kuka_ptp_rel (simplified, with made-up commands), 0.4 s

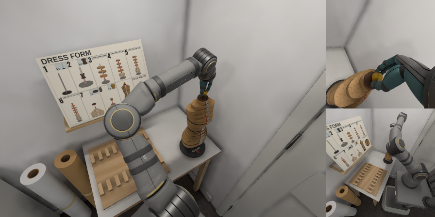R joints -2 55 -107 95 66 67 -21, 264 -426 424, 0 0 -100, 14 -99 0, 21, tips 12 18 104, 20 51 106, 5 53 105. Torso joints 551. Base. Camera -1 99 830, 52 -52 -67, -71 -71 0

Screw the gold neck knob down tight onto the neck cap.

PTP_REL {A1 9.70, A2 12.83, A3 -4.84, A4 -16.49, A5 -10.76, A6 18.78, A7 47.17}
GRIP(6.1)
SET_thumb({thumb_x 0.1, thumb_y 1.1, thumb_z 0.0})
SET_index({index_x -0.2, index_y -1.7, index_z -0.9})
